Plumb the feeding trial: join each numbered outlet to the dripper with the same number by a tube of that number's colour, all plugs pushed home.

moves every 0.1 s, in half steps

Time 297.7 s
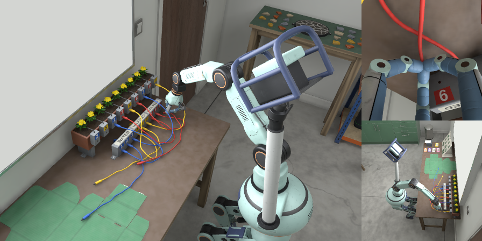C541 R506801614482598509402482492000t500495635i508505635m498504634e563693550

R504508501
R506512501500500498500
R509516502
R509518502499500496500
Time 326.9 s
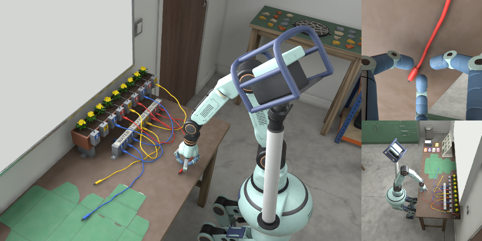C541 R527804518494600493580500440026t500479633i519511633m482511632e576667512

R498504490
R498502490
R498504490
R498506490
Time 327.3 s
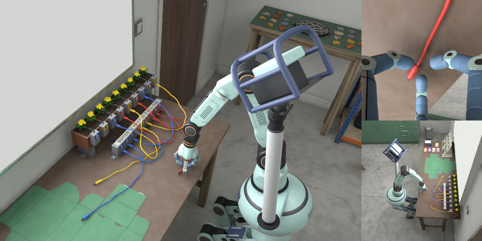C541 R527805516494600493580500440026t500479633i519511633m482511632e575667512

R498506490
R499506494
R500508498
R500510500
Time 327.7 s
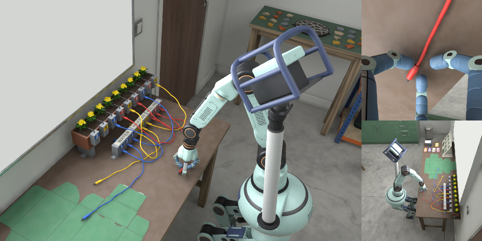C541 R527806515495600493580500440026t500479633i519511633m482511632e574668512

R500510500
R500510500
R500508500
R500500500
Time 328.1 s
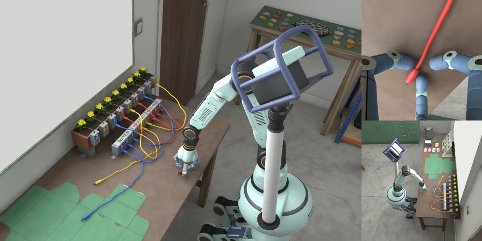C541 R527808515495600493580500440026t500479632i518511631m482511632e572669512

hold
Ri500500501
Ri500500501
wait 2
R498500502t500504500i497498501m503498500
Rt500505500i496498500m504498500
Ri496497500m504498500
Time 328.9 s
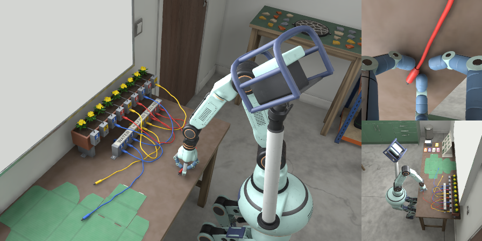C541 R526807515495600493580500440021t500482633i516510633m483510633e572669512

R500500502t500504500i496497500m504498500
Rt500504500i496497500m504497500
R500500500t500504500i496498500m504497500
Rt500504500i495498500m504497500
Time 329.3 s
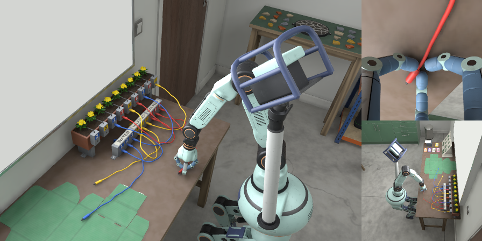C541 R527807515494600493580500440012t500486633i512506633m487507633e572669512

Rt500499500i496498500m500499500
Ri496497500m500500499
Ri495497500
R500500500
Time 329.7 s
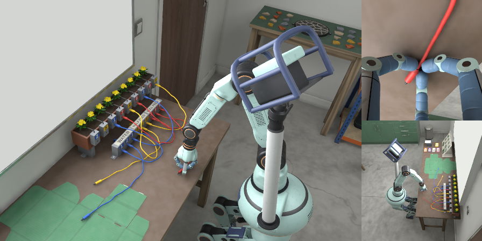C541 R526807515494600493580500440009t500485633i507504633m488507633e572669512

Ri495497500
Ri495497499
Rt500501499i497498499
R500498500t500511493i487493488m513492491
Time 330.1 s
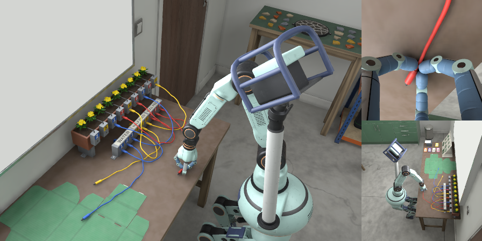C541 R526807515494600493580500440006t500485633i504502634m488507632e572669512

R500492500t500521484i477487472m524486477
R500482500t500526477i472484459m528483466
R500474500t500524480i472484463m525485471
R500470500t500520484i475485471m522487476
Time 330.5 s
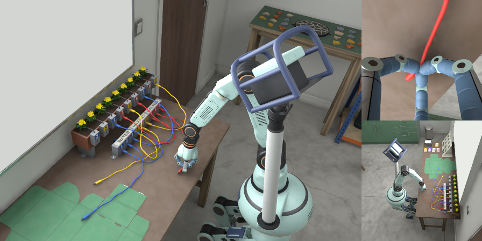C541 R527804515494600493580500440000t500489631i503502631m493504631e576667511

R500472500t500516488i478487478m518489481
R500482500t500514491i481489483m515491486
Rt500513492i482489484m514492487
R500500500500498498500t500514491i481489483m515491486
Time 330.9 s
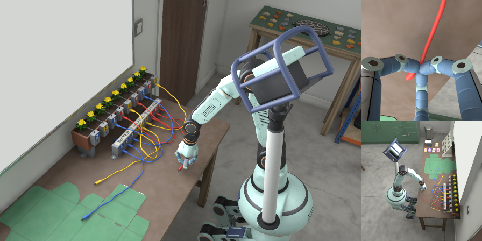C541 R526800515494600493580500440000t500489632i503502632m493504632e579665510

Rt500515490i480488481m516491485
R500500500500500500500t500515489i480487480m517490484
Rt500516488i479487478m518489482
Ri478486478
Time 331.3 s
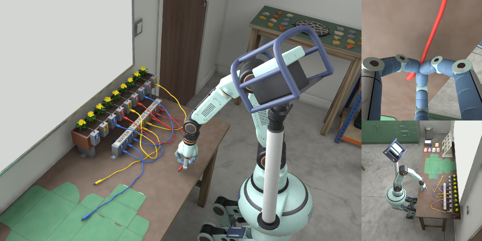C541 R526800515495600493580500440000t500489632i503503633m493504632e579665511

Rt500517487i478486477m519489481
R501494504500502500500i477486476m519488480
R503484512500504500500t500518486i477486475m520488479
R502468528500510500500i476485474m520488478
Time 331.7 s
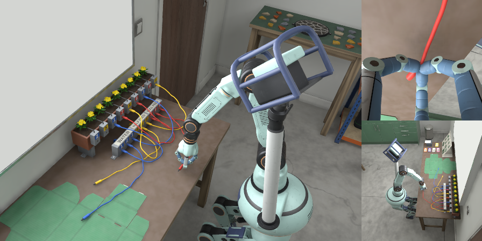C541 R527798516495600493579500439000t500489632i503503633m493504632e580665510

R502452547498518502500t500519485i476485473m521488477
R502440565497528503500i475485473m521487477
R501432580497536503500t500519484i475484472m522487476
R495432589498542502500t500521483i473483469m523486474
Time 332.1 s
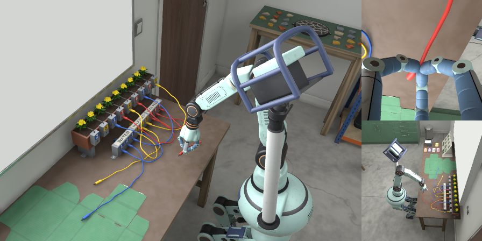C541 R527785530491599492565500424000t500490632i503503633m493505632e589662510

R492440594499546504500t500523480i471482464m525485469
R488448601499546504500t500525477i470481459m527484464
R484456604499546504500
R480464605499546504500i469481459
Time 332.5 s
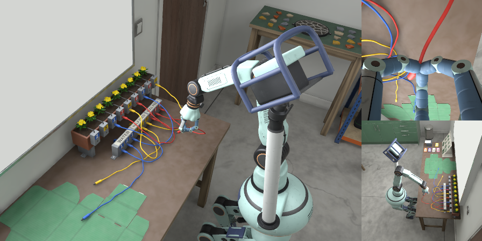C541 R524774552485599494536500407000t500491632i503503633m494504632e590662511

R477470608499546504500m527484465
R473476608501546504500
R471482607501546506500
R467488608501546506500
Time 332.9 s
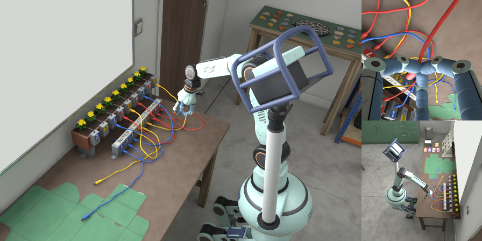C541 R518768576481598499501499400000t500491632i503503633m494504632e584666520

R462494607503546505500
R458500606503544505500
R454506605503540505500
R446516600503534505500
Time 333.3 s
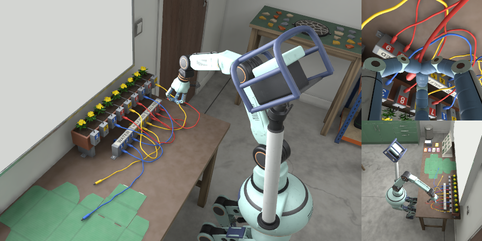C541 R509768599478597507469500405000t500491632i503503633m494504632e575674533

R441522595503524503500
R441528585502514502500
R442532572502508502500
R447530555
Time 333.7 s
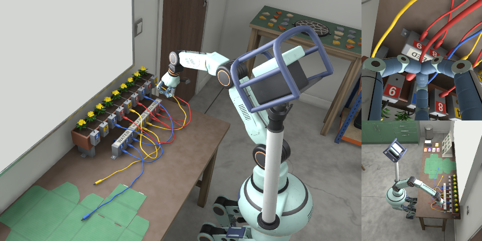C541 R497773618478597510456500410000t500491632i503503633m494504632e565689547

R457526536
R472520521
R484512512t500521481i471483465m525485471
R491504506t500518485i474484472m521487477
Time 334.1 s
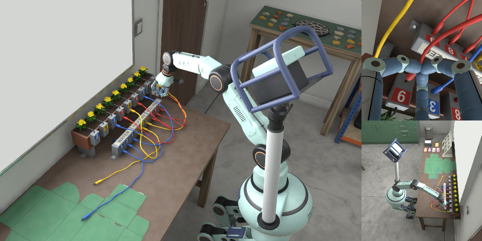C541 R490778624478597511456500410000t500491632i503503633m494504632e560699553

R496502501t500515488i478486478m518489482
Rt500512491i481488483m514491487
hold
Rm515491486
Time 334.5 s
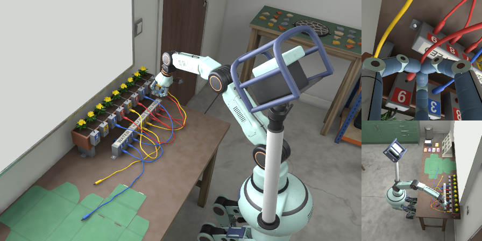C541 R490778624478597511456500410000t500490633i503503634m493504633e560699553

Rt500514490i480487481m515491485
hold
hold
R498502498503504503500
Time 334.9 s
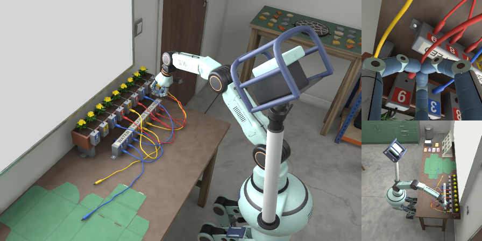C541 R490778624478597511456500410000t500490633i503503634m493504633e560699553

R493504497504510509500
R491504498505512511500
R494504499506510509500
R494502499503506505500
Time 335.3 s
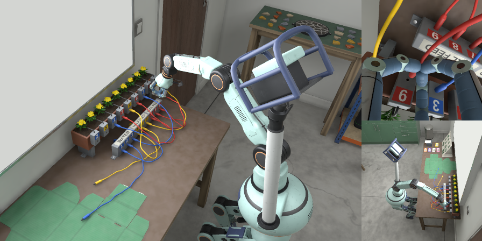C541 R488779624472595516450500414000t500490633i503503634m493504633e561695551

R492504502
R491504504
R490504502
R492504502
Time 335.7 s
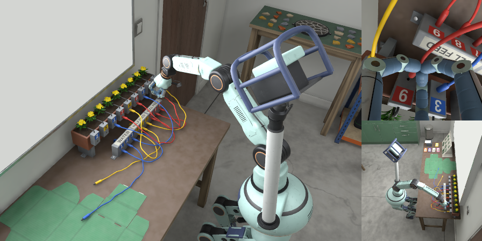C541 R486780624472594517449500414000t500490633i503503634m493504633e560697551

R492502502502500502500t500514489
R491502504503500503500t500517487i477486476m519489481
R488498509503500505500t500519484i474484471m521487477
R486498511503500505500t500521481i472483466m524486472
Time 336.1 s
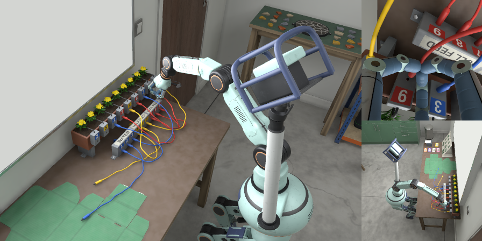C541 R486780625470594518449500414000t500490633i503503634m493504633e560697551

R484498510503500505500t500523479i470482461m526484468
R480500511503500505500t500525477i469481457m528483464
R476500512503500505500t500525477i468481456m528483463
R472500514503500505500
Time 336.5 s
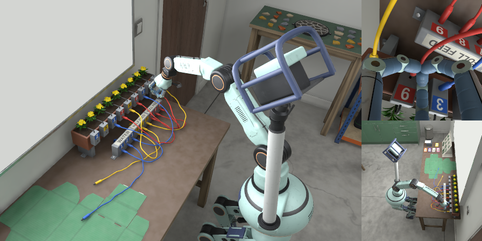C541 R486779625467592520448500415000t500491632i503503634m494505632e561696551

R469504515503498505500i468480457
R468508513
Rm527483464
hold
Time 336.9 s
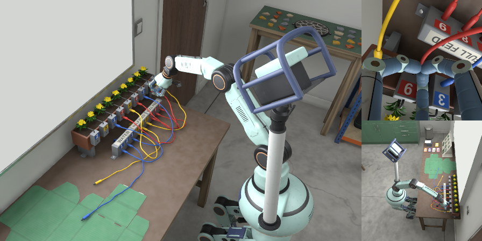C541 R484777626464591521448500414000t500491631i503503633m494505632e561696551

Ri469481458
Rt500523479i470481461m526484467
Rt500524478i469481459m526483465
Rt500525476i468481456m527483462
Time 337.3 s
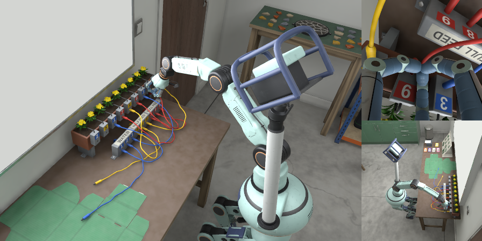C541 R481780627465591520449500414000t500491633i504503634m495504633e559698552

hold
hold
R506498501
R512498497497502497500
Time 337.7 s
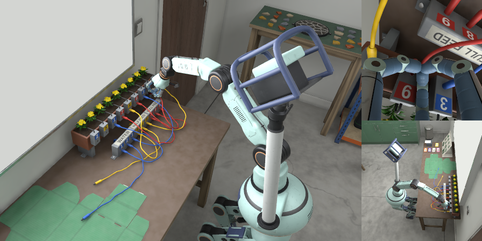C541 R482780627465592520449500414000t500491632i504503634m494505633e560698552

R517498494497502495500
R521498491497500495500t500523479i470481462m525484467
R522498489497500495500t500520483i473483469m522486474
R521498491497500495500t500517487i476485476m519488480
